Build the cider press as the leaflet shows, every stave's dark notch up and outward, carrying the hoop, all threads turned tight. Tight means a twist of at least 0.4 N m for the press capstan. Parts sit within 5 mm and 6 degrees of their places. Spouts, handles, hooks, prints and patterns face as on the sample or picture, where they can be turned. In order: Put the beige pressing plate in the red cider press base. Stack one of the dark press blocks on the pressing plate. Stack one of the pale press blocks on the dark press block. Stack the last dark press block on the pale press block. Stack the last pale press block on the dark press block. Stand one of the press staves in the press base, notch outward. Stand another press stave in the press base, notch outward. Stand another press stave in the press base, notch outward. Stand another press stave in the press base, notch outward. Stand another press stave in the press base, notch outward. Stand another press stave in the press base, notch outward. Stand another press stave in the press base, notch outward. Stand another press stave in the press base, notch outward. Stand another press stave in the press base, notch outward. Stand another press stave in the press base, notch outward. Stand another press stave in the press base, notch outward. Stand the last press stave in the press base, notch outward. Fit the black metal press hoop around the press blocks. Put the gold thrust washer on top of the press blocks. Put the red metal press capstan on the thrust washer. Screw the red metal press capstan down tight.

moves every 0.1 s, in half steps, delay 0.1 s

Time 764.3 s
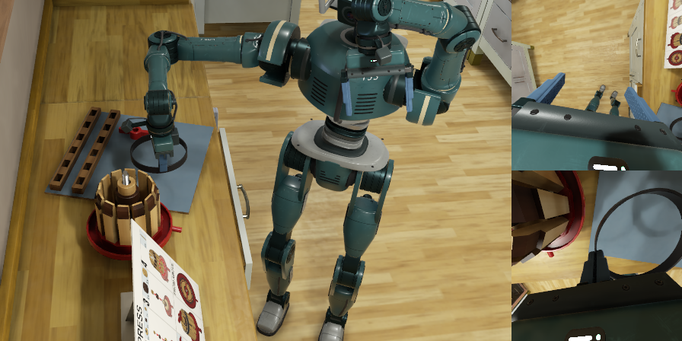C542 R458792575503600499473501596003e451744648 L577692517522594474404526513110e623671569

R497390446497444495500
R496396438495442496500e507458420 Le499500498
R499410427495440496500e514438420 Le499500498
R498428418494440497500e522432415
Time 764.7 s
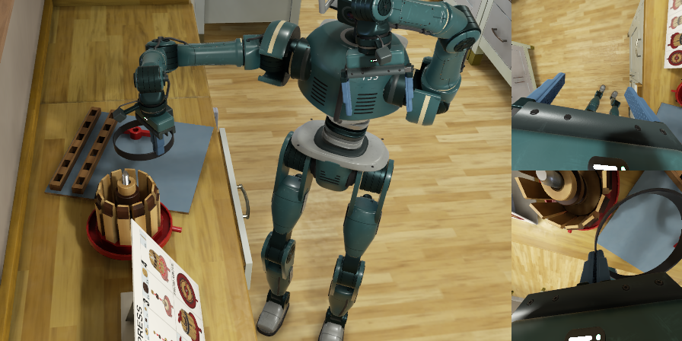C542 R457765562508600499432506573003e451739632 L577692517522594474404526513110e623671569

R501472409494440497500e528446421
R503512410492440498500e529468427
R503536426493450500500e525494439
R504538447493462500500e517508462
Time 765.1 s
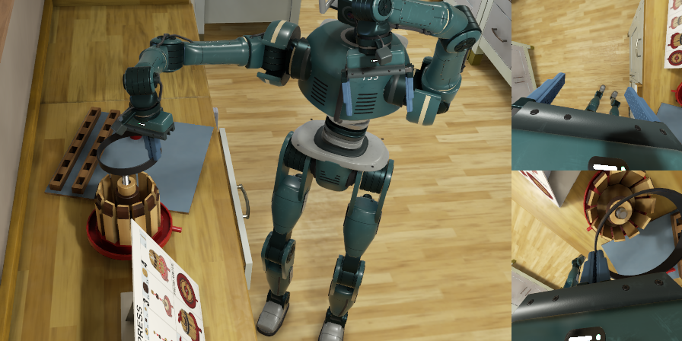C542 R457758544512599498407512536003e457728615 L578692517522594474404526513110e623671569

R503526473496480500500
hold
hold
R498500501
